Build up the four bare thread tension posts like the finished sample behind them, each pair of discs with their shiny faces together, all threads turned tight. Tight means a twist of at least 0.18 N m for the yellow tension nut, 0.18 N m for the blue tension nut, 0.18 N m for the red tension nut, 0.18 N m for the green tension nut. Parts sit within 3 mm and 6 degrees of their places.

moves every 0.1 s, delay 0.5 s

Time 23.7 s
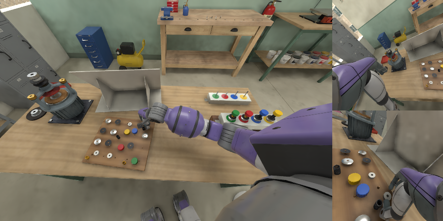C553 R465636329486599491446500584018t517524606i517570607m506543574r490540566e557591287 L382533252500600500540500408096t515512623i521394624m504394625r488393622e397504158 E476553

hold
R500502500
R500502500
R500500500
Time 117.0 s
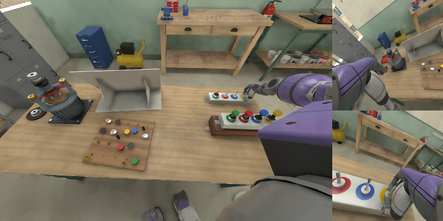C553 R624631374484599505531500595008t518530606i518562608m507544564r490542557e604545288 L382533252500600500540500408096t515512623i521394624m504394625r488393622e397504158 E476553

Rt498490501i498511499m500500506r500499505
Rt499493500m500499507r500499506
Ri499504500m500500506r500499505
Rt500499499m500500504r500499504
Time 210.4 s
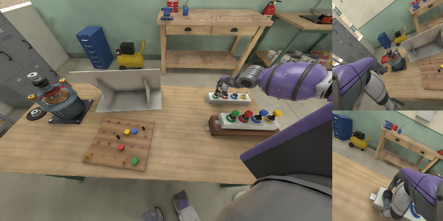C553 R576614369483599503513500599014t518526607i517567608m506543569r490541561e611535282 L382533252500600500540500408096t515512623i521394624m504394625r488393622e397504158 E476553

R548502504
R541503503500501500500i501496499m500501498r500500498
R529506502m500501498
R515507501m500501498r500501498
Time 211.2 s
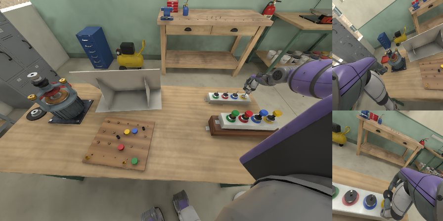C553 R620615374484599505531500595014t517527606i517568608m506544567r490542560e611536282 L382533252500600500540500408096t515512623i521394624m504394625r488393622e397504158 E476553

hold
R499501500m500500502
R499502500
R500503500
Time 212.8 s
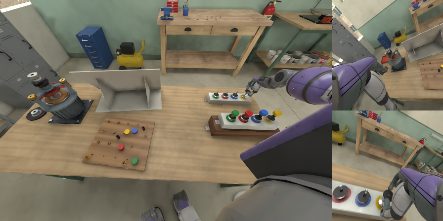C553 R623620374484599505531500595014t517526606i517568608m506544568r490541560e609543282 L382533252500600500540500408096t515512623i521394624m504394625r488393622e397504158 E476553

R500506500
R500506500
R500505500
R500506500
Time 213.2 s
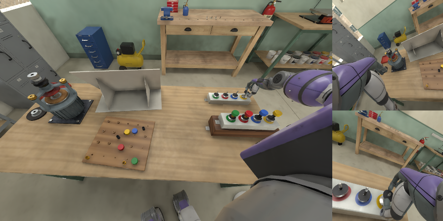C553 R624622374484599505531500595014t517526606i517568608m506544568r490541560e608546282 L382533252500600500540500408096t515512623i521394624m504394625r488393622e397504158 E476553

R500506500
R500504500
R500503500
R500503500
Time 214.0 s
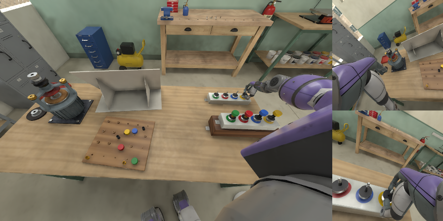C553 R623627374484599505531500595014t517526606i517568608m506544568r490541560e607550283 L382533252500600500540500408096t515512623i521394624m504394625r488393622e397504158 E476553

Rt500501500i500498500
Rt500499500i500499500
Ri500501500
Rt500498500i500502500
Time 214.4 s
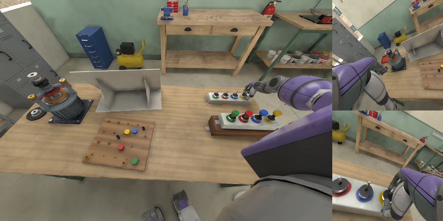C553 R623628374484599505531500595014t517526606i517568608m506544568r490541560e606551283 L382533252500600500540500408096t515512623i521394624m504394625r488393622e397504158 E476553

Rt500497500i500503500
Rt500497500i500504500
Rt499495500i499505499m500500503r500499503
Rm500500504r500499504
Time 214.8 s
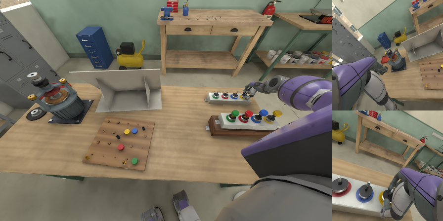C553 R623628374484599505531500595015t517526606i517567608m506544568r490541560e606551283 L382533252500600500540500408096t515512623i521394624m504394625r488393622e397504158 E476553

Rm500500505r500499505
hold
R500496500
R500490500r500500501
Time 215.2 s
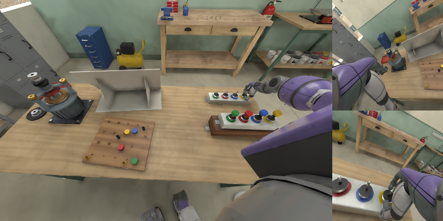C553 R624628374484599505531500595020t517523606i517571608m506544568r490541560e606551283 L382533252500600500540500408096t515512623i521394624m504394625r488393622e397504158 E476553

R500481500
R499472500
R493471500
R483480499
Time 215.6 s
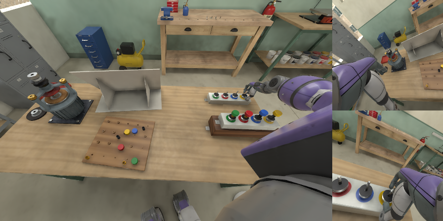C553 R623628374484599505531500595025t516519606i516574607m506544573r490540565e606551283 L382533252500600500540500408096t515512623i521394624m504394625r488393622e397504158 E476553

R470489498m500500501
R459496497500498500500
R451499496500496500500
R446500495500494501500
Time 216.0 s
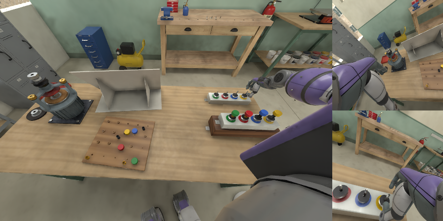C553 R623618374485599505531500595025t516519606i516574607m506544574r490540566e609543282 L382533252500600500540500408096t515512623i521394624m504394625r488393622e397504158 E476553

R445499495500492501500
R446499494500490501500
R446500492500489500500
R446501489499488500500
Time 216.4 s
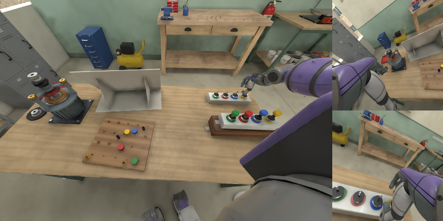C553 R609614373485599505529500596025t516519606i516574607m506544574r490540566e611532282 L382533252500600500540500408096t515512623i521394624m504394625r488393622e397504158 E476553

R447501486499488501500
R448501484500488501500
R449502481500488500500e497514501
R450503479500488500500
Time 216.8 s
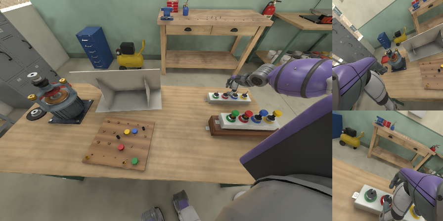C553 R586614371484599503517500599025t516519606i516574607m506544575r490540566e611532282 L382533252500600500540500408096t515512623i521394624m504394625r488393622e397504158 E476553

R451503476500488501500
R453503474500488501500
R453503471500488500500
R455504470499488500500
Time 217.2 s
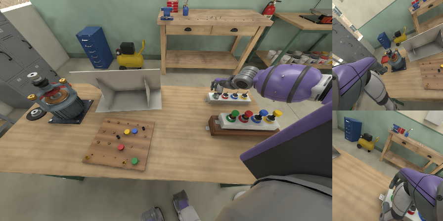C553 R563614365484599500499500600025t516519606i516574607m506544575r490540566e610539282 L382533252500600500540500408096t515512623i521394624m504394625r488393622e397504158 E476553

R456504467499488500500
R458504467500489500500
R459505465500489501500
R458504465500488501500
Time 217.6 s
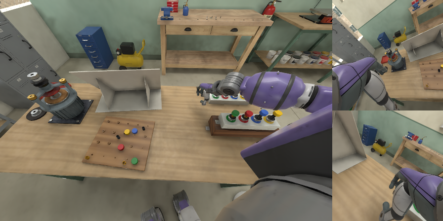C553 R542615355484599498482499598025t516519606i516574607m506544575r490540566e608546282 L382533252500600500540500408096t515512623i521394624m504394625r488393622e397504158 E476553

R459504465500488500500
R458505465499488500500
R459505465499488500500e478526504
R458504465500488500500e476526504
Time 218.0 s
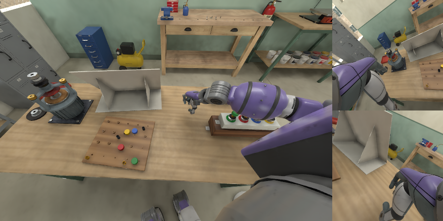C553 R523617340485599494465500594025t516519606i516574607m506544575r490540566e604556282 L382533252500600500540500408096t515512623i521394624m504394625r488393622e397504158 E476553

R458504465500488500500
R458504465500488501500
R458504464500488500500
R458504464500488500500
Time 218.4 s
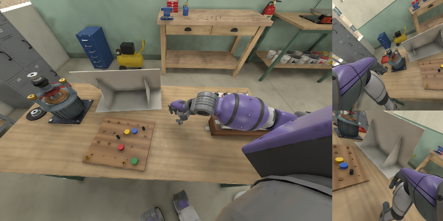C553 R505619326486599491449500586025t516519606i516574607m506544575r490540566e597568282 L382533252500600500540500408096t515512623i521394624m504394625r488393622e397504158 E476553

R457504464499489500500
R458504465499490500500
R459505466500493500500e461518496
R459505466500495501500
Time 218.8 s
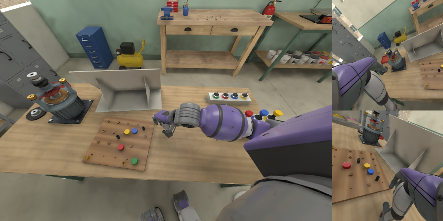C553 R487621311487599489435500576025t516519606i516574607m506544575r490540566e585579283 L382533252500600500540500408096t515512623i521394624m504394625r488393622e397504158 E476553

R461507466500497501500
R466511470
R474514478
R486514488500500500500
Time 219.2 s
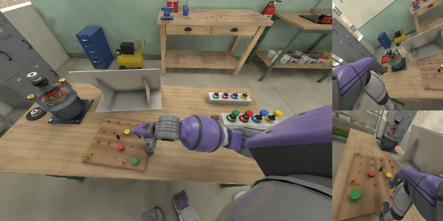C553 R469622295490599487424501564025t516519606i516574607m506544575r490540566e569590283 L382533252500600500540500408096t515512623i521394624m504394625r488393622e397504158 E476553

R495510495
R499505499
hold
hold
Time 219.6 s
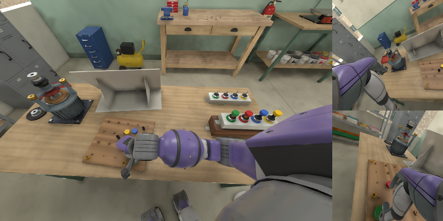C553 R453626282490599487421500562025t516519606i516574607m506544575r490540566e552597278 L382533252500600500540500408096t515512623i521394624m504394625r488393622e397504158 E476553

R499502498t500502500i500497500
R498503496t501504500i501495500
R497506494
R496508494t500503500i500497500
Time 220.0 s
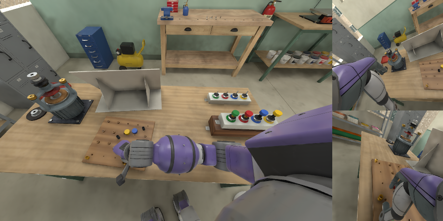C553 R450630280490599487421500562025t516519606i516574607m506544575r490540566e549598275 L382533252500600500540500408096t515512623i521394624m504394625r488393622e397504158 E476553

R497509495
R499510498t500499500
R500509499t500501499i500497499m500500498r500500499
R500507500t500501500i500499500m499500500r499500500
R500505500t500501500i500499500
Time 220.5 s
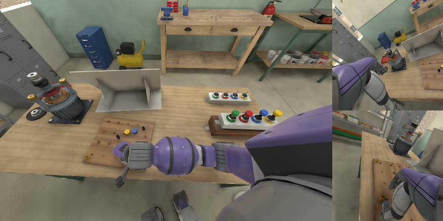C553 R450631279490599487421500562020t517522606i517570607m506544575r490540566e548599274 L382533252500600500540500408096t515512623i521394624m504394625r488393622e397504158 E476553

Rt500503499i500497499m500500498r500500498
Rt500501500i500501500m501500500r501500500
hold
Rt500502501i500498501m500500502
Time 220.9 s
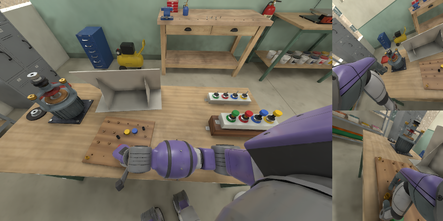C553 R449635277490599487421500562018t517523606i517568607m506544574r490540566e548600272 L382533252500600500540500408096t515512623i521394624m504394625r488393622e397504158 E476553

Rt501504501i501496501
Rt501505500i501495500
Ri501495500
Rt500502500i500495500
Rt500502500i500495500
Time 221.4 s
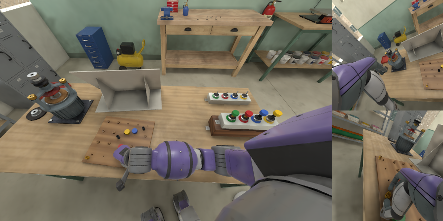C553 R449637277490599487421500562015t517526606i517568607m507543574r490540565e548600272 L382533252500600500540500408096t515512623i521394624m504394625r488393622e397504158 E476553

Rt500502500i500495500
Rt500503500i501495500
Rt500500499i500499499m500500499
Rt501503498i501497497m500500497r500501498
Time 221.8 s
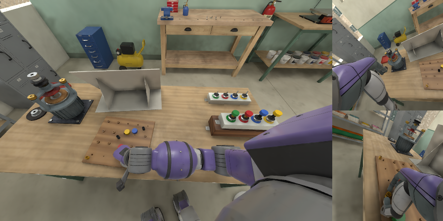C553 R449637277490599487421500562008t518530606i518563608m506543574r491540566e548600272 L382533252500600500540500408096t515512623i521394624m504394625r488393622e397504158 E476553

R500500500r500500497
R500497500t501504498i501496498m500500497
R500495500t500503499m500500497r499500497e499499505
R500492500m500500497r500500497
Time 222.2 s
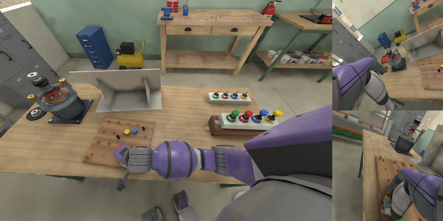C553 R449637277490599487421500562004t517532607i518558609m506543574r491540566e548600272 L382533252500600500540500408096t515512623i521394624m504394625r488393622e397504158 E476553

R500490501m500500497
R500488501m500500497r500501497
R500489500
R500490499m500500497
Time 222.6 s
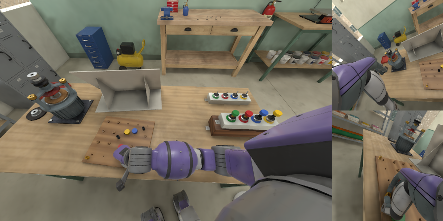C553 R449636277490599487421500562003t518533606i519558608m506543571r491540563e548600272 L382533252500600500540500408096t515512623i521394624m504394625r488393622e397504158 E476553

R499492500
R500496500m500501498r500501499
R500498500
hold
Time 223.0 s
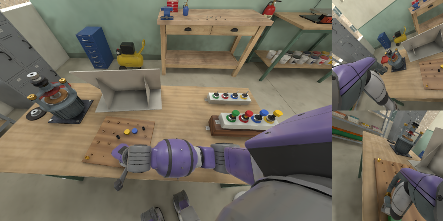C553 R449632277490599487421500562003t518533606i519558608m506544567r490541560e548599274 L382533252500600500540500408096t515512623i521394624m504394625r488393622e397504158 E476553

hold
R502495502
R506491505
R516489514
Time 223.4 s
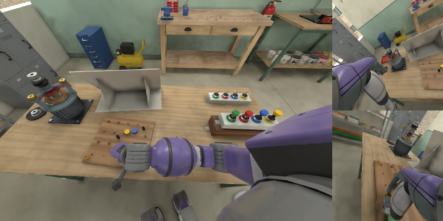C553 R449629277490599487421500562003t518533606i519558608m506544564r490542558e547599274 L382533252500600500540500408096t515512623i521394624m504394625r488393622e397504158 E476553

R526490523500501500500
R535492531500504500500e535487515
R538495533500507500500
R541495535500510500500
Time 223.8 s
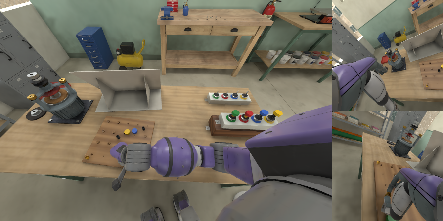C553 R449628278490599487421500562003t518533606i519558608m506545564r490542557e547599274 L382533252500600500540500408096t515512623i521394624m504394625r488393622e397504158 E476553

R541496534500512500500
R541496535500514500500
R540495535500514499500
R540495535500514499500e532479503
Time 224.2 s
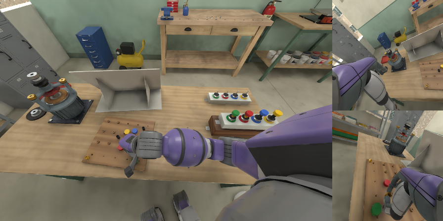C553 R459624286489599487423500564003t518533606i519558608m506545564r490542557e557595279 L382533252500600500540500408096t515512623i521394624m504394625r488393622e397504158 E476553

R540496534500514500500e531478502
R540496534500514500500e529478500
R540496534500514500500e526478499
R540495535500515500500e524477499
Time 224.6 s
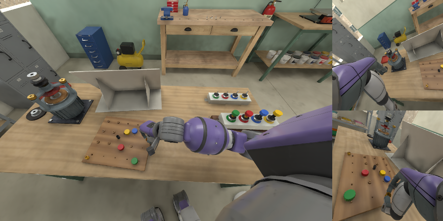C553 R477622301487599489435500576003t518533606i519558608m506545564r490542557e573589280 L382533252500600500540500408096t515512623i521394624m504394625r488393622e397504158 E476553

R540495534500515499500e522477500
R540495535500514499500
R540495534501514500500
R540496534501514500500
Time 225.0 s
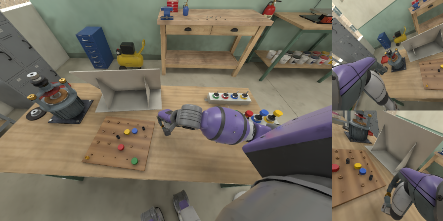C553 R495620316485599492452500588003t518533606i519558608m506545564r490542557e587580281 L382533252500600500540500408096t515512623i521394624m504394625r488393622e397504158 E476553

R541495535500515500500
R540495534500515500500
R540495534500514499500
R541496534500514499500
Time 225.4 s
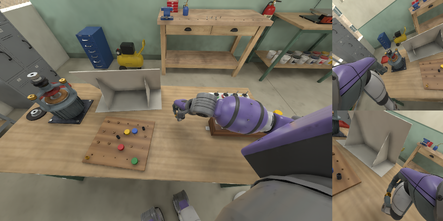C553 R512617331484599495472501596003t518533606i519558608m506545564r490542557e597570280 L382533252500600500540500408096t515512623i521394624m504394625r488393622e397504158 E476553

R541496533501514500500
R543496532501515500500e505488502
R543496531500514499500e503489504
R544496531500512499500
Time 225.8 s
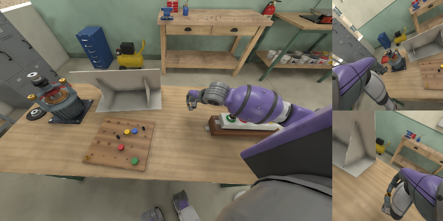C553 R529615346483599499494500600003t518533606i519558608m506545564r490542557e603561280 L382533252500600500540500408096t515512623i521394624m504394625r488393622e397504158 E476553

R544498528500510500500
R546498526500507500500
R543499521501504500500
R535503515
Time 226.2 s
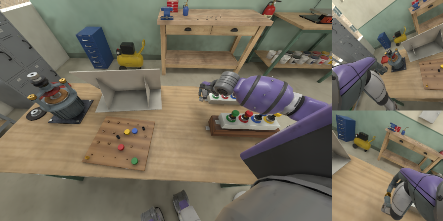C553 R548614360483599502515500599003t518533606i519558608m506545564r490542557e605556281 L382533252500600500540500408096t515512623i521394624m504394625r488393622e397504158 E476553

R525509509
R514512505500500499500
R506513502
hold
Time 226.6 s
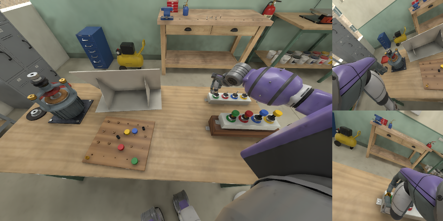C553 R567613372484599504529501596003t518533606i519558608m506545564r490542557e606552282 L382533252500600500540500408096t515512623i521394624m504394625r488393622e397504158 E476553

R500503500
hold
hold
hold
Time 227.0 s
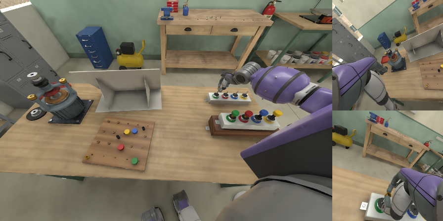C553 R579615377484599505531500595003t518533606i519558608m506545564r490542557e606552282 L382533252500600500540500408096t515512623i521394624m504394625r488393622e397504158 E476553

R500501500
R500502500
R500503500
R500503500
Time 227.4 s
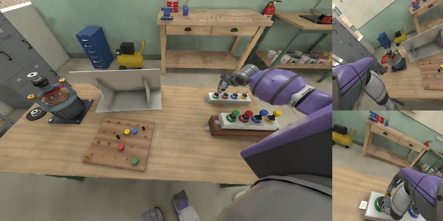C553 R579618377484599505531500595003t518533606i519558608m506545564r490542557e605554282 L382533252500600500540500408096t515512623i521394624m504394625r488393622e397504158 E476553

R500503500
R500503500
R500503500
R500503500
R500504500
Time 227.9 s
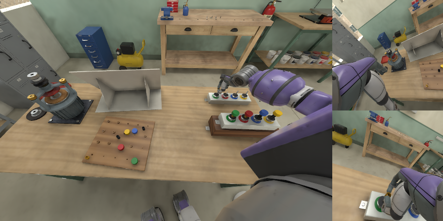C553 R579619377484599505531500595003t518533606i519558608m506545564r490542557e605554282 L382533252500600500540500408096t515512623i521394624m504394625r488393622e397504158 E476553

R500505500
R500506500
R500506500
R500506500
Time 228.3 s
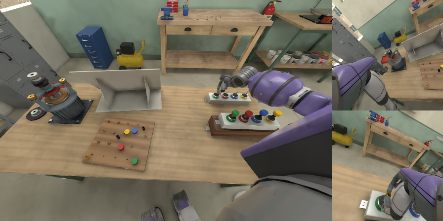C553 R579620377484599505531500595003t518533606i519558608m506545564r490542557e605555282 L382533252500600500540500408096t515512623i521394624m504394625r488393622e397504158 E476553

R500505500
R500504500
R500504500
hold
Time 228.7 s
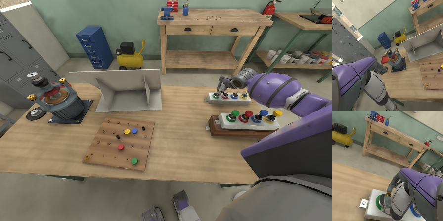C553 R579622377484599505531500595003t518533606i519558608m506545564r490542557e604556282 L382533252500600500540500408096t515512623i521394624m504394625r488393622e397504158 E476553

R500502500
hold
hold
hold
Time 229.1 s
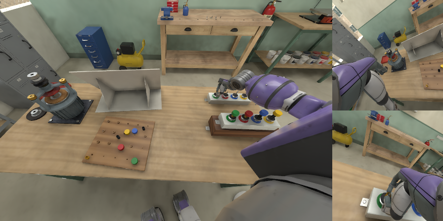C553 R579624377484599505531500595003t518533606i519558608m506545564r490542557e604558282 L382533252500600500540500408096t515512623i521394624m504394625r488393622e397504158 E476553

Rt500501499i500498499
Rt499500500i500499500
Rt500499500i500501500
Rt500498500i500502500
Rt500497500i500502500
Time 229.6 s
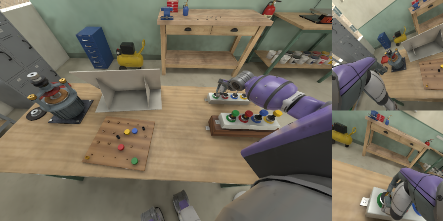C553 R579625377484599505531500595003t518533606i519558608m506545564r490542557e603558282 L382533252500600500540500408096t515512623i521394624m504394625r488393622e397504158 E476553

Rt500497500i500503500
Rt500493500i499508500m500499504r500499503
Rt500495500m500500506r500499505
Rm500500506r500498506
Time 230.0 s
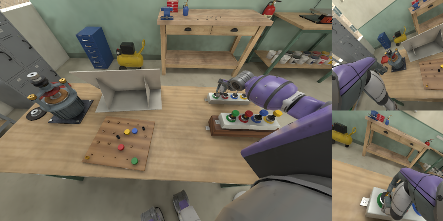C553 R579625377484599505531500595005t518532607i519559608m506545564r490542557e603558282 L382533252500600500540500408096t515512623i521394624m504394625r488393622e397504158 E476553

Rt499500500m500500506r500499505
R500496500
R500490500r500500502
R499482500m500500501
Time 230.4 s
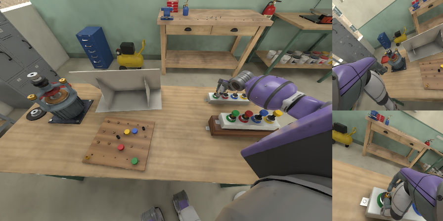C553 R579625377484599505531500595013t518527606i518565608m506544566r490542559e603558282 L382533252500600500540500408096t515512623i521394624m504394625r488393622e397504158 E476553

R497475499m500500501
R491476496
R482485493
R470495489500499500500e499501501
